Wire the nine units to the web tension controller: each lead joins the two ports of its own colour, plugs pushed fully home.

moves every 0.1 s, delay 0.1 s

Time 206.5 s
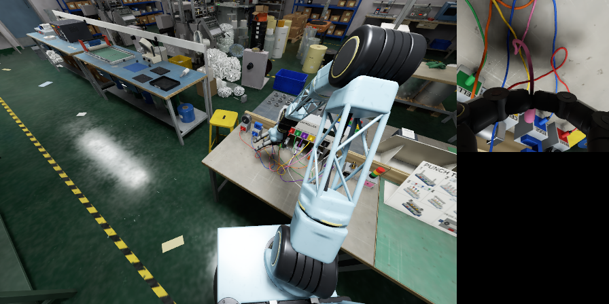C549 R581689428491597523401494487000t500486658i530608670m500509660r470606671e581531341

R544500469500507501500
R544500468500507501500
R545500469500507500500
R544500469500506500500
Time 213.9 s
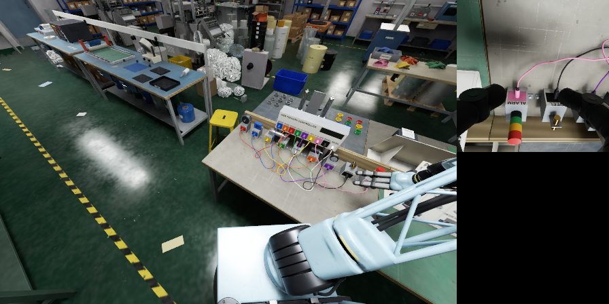C549 R696673337506597524415493552060t500457666i530625657m500540669r470625657e623523283

R475455482498499500500
R476455482
R477458483498500501500
R482467487498500501500
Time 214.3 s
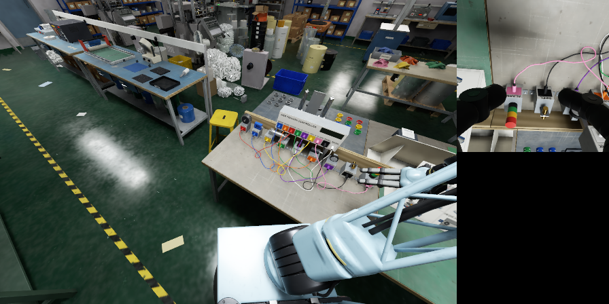C549 R685654329507597522414495552060t500457666i530625657m500540669r470625657e603512277

R487477491
R494488496
hold
hold
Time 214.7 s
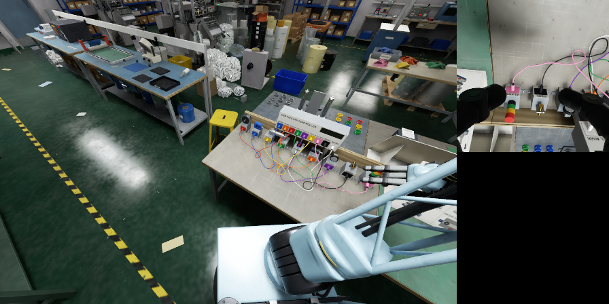C549 R681645326507598521414495552060t500457666i530625657m500540669r470625657e592507274

hold
hold
hold
hold
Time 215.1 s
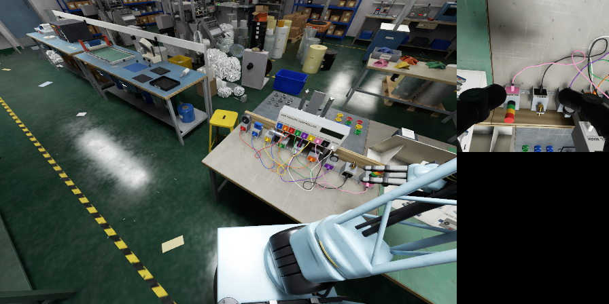C549 R681646326506598520414495552060t500457666i530625657m500540669r470625657e592508275

hold
hold
hold
hold
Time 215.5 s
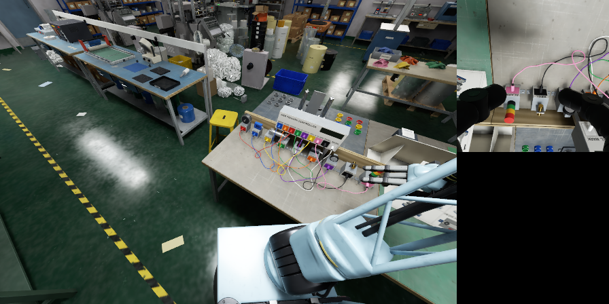C549 R681646326506598520414495552060t500457666i530625657m500540669r470625657e592508274

hold
hold
hold
hold
